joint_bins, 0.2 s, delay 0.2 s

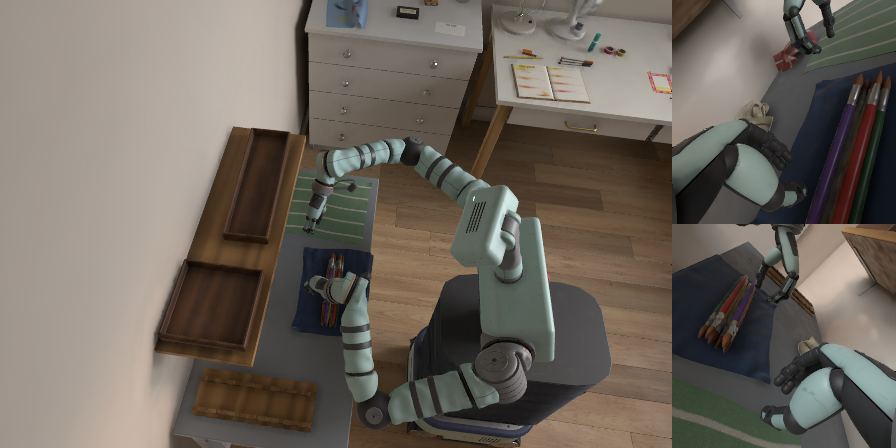R joints 85 66 -44 88 127 -82 -6, 635 -188 861, 3 5 -100, 39 92 6, 25, tips 13 21 104, 18 58 105, 4 58 106. L joints 82 37 -36 108 85 -112 76, 591 29 849, 3 -2 -100, -88 47 -4, 25, tips 13 -20 104, 17 -58 105, 3 -58 105. Torso joints 85. Base. Camera 523 629 2111, 3 -55 -83, -99 -12 4

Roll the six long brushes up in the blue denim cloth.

131 120 126 121 132 121 120 80 128 128 128 128 128 128 128 128 128 124 131 137 118 143 139 83 81 128 128 128 128 128 128 128 128 128 128 128 128 128
